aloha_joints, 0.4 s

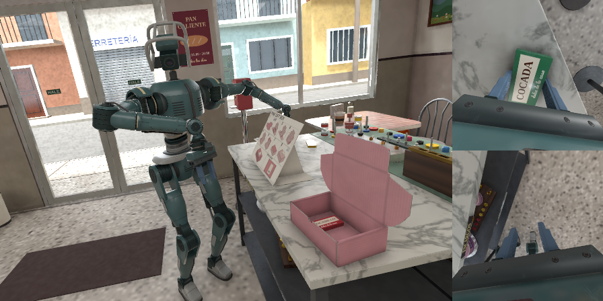R joints 95 48 -109 112 -101 69 -115, 454 -189 127, 18 3 -98, 3 -100 -2, 41. L joints 89 99 -129 62 -68 55 -33, 185 726 12, 0 0 -100, -19 98 0, 59. Torso joints 442. Base. Camera 1212 -748 530, -72 63 -30, 68 72 -11
[1.546, 1.725, -2.250, 1.078, -1.184, 0.964, -0.583, 0.53, 1.661, 0.833, -1.896, 1.952, -1.768, 1.211, -2.011, 0.37, 0.442, 0.000, 0.000, 0.000]

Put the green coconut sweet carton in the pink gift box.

[1.542, 1.750, -2.197, 1.106, -1.234, 0.995, -0.559, 0.50, 1.661, 0.834, -1.896, 1.953, -1.768, 1.210, -2.011, 0.37, 0.442, 0.000, 0.000, 0.000]
